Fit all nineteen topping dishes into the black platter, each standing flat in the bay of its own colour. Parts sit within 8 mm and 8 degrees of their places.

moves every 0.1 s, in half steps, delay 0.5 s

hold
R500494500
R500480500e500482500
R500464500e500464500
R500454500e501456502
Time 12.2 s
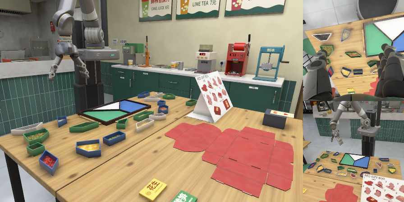C517 R387543512500600500575500566152t500408676i530590678m500590678r470590678e388401579

R501454502e501456504
R501460502e500460500
R500474500e500468493
hold
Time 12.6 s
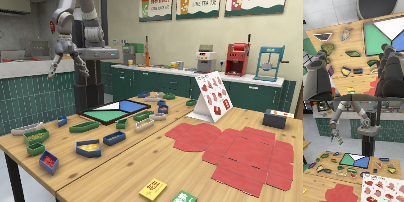C517 R387539512500600500575500566152t500408676i530590678m500590678r470590678e388397580

hold
hold
hold
hold
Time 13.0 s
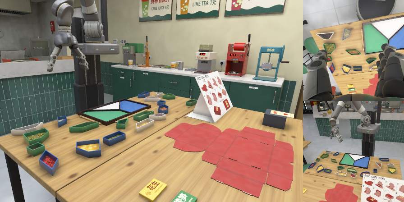C517 R387530512500600500575500566152t500408676i530590678m500590678r470590678e388389580

B500500502
B500500509
B500500522
B500500535
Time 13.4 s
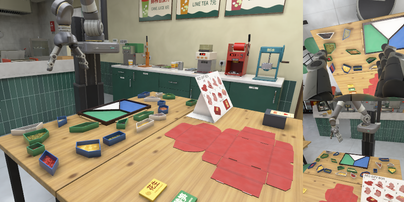C517 R388530512500600500575500566152t500408676i530590678m500590678r470590678e388388579

R503500500 B500500546
R503500500 B500500556
B500500565
R501498502 B500500570
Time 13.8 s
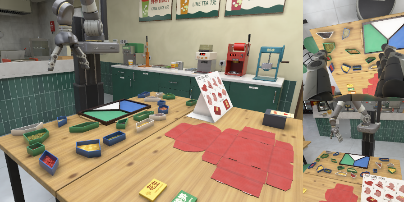C517 R391530513500600500573500568152t500408676i530590678m500590678r470590678e390388580

B500500574
R501500502 B500500576
B500500575
R500500500 B500500571
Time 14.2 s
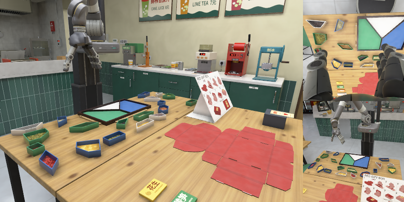C517 R413530516500600500561500579152t500408676i530590678m500590678r470590678e400388582

B500500566
B500500560
B500500550
B500500539
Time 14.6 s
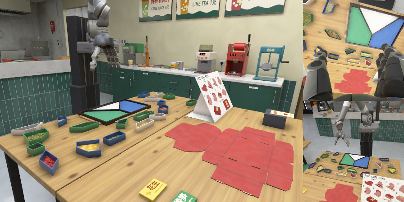C517 R441530527500600500542500591152t500408676i530590678m500590678r470590678e414388588

R499500498 B500500527
R498500497 B500500515
R496500498 B496500504
B483500500
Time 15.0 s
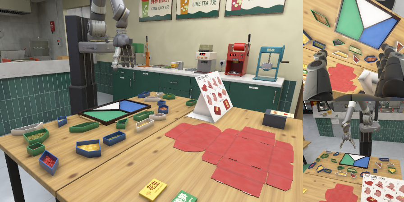C517 R461530539500600500524500597152t500408676i530590678m500590678r470590678e423388595

B468500499
B457500499
B454500499
B458500499
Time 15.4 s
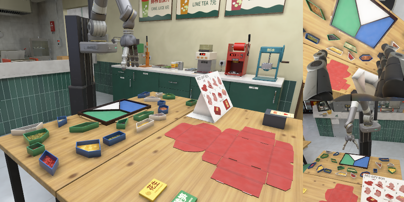C517 R466530543500600500519500598152t500408676i530590678m500590678r470590678e425388597

B471500499
B487500499
B498500495
B501500485
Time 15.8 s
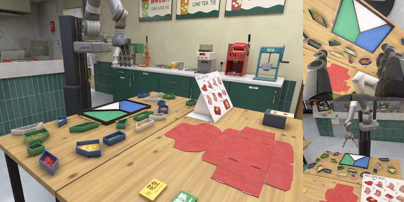C517 R448530547500600500519500598152t500408676i530590678m500590678r470590678e408388600

B500500472
R493498498 B500500460
B500500451
B500500443
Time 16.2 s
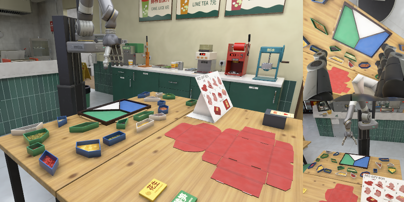C517 R440530548500600500520500598152t500408676i530590678m500590678r470590678e400388601

R502500499 B500500436
B500500430
R497500500 B500500425
B500500423
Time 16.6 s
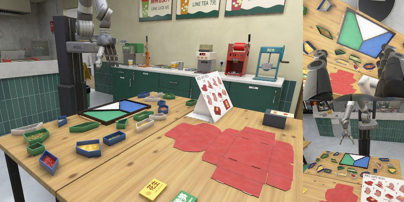C517 R428530539500600500531500595152t500408676i530590678m500590678r470590678e395388597

B500500423
B500500424
B500500426
B500500431
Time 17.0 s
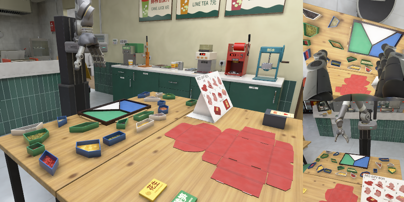C517 R404530526500600500550500587152t500408676i530590678m500590678r470590678e384388590

B500500438
B500500446
B500500454
B500500464
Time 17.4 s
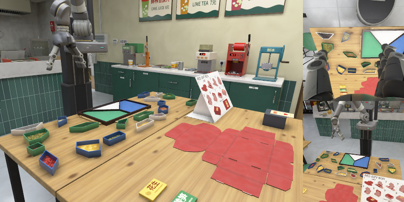C517 R375530518500600500569500573152t500408676i530590678m500590678r470590678e370388585

R503500500 B500500476
B500500487
hold
hold
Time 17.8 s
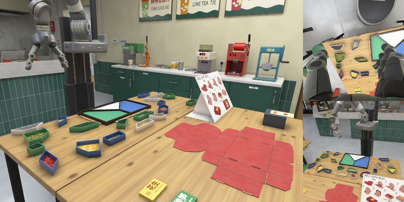C517 R353530517500600500580500560152t500408676i530590678m500590678r470590678e359388584

hold
R510504503500502500500t500508500i500492500m500492500r500492500 B500500500
R525508506t500512500i500488500m500488500r500488500
R548516514500506500500t500511500i500489500m500489500r500489500
